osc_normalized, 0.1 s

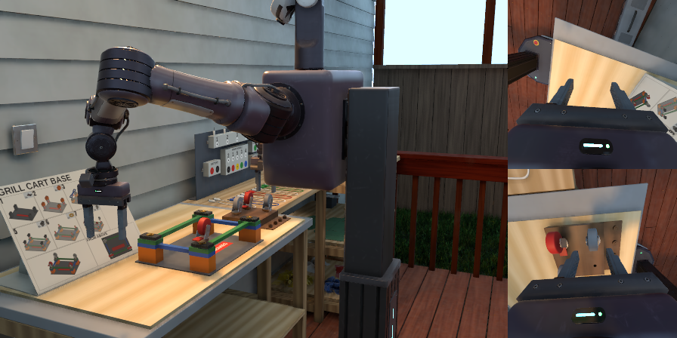R 432 -581 129, 0 0 -100, -100 0 0, 52. L 444 300 196, 0 0 -100, 97 22 0, 70. Base. Camera -390 1234 564, 43 -89 -18, -90 -43 0

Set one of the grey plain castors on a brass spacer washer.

[-0.001, -0.006, -0.001, 0.000, 0.000, 0.000, 0.06, -0.001, 0.002, 0.000, 0.000, 0.000, 0.000, -0.28, 0.000, 0.000, 0.000]
